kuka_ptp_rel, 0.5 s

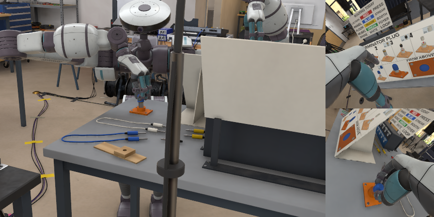R joints 147 47 -83 139 -104 71 -117, 559 3 71, 6 7 -100, 81 58 9, 16, tips 22 40 152, 34 78 154, 8 76 154. L joints 146 85 -48 120 98 -108 36, 500 448 288, 1 0 -100, -100 0 -1, 119, tips 22 14 152, 30 -130 154, 6 -130 154. Torso joints 192. Base. Camera 2045 73 515, -95 2 -32, 1 100 3

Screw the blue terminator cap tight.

R: PTP_REL {A1 6.75, A2 -18.57, A3 -5.22, A4 -4.56, A5 6.06, A6 32.37, A7 54.33}
R: GRIP(1.7)
L: PTP_REL {A1 -0.08, A2 0.00, A3 -0.06, A4 0.01, A5 -0.05, A6 0.07, A7 0.00}
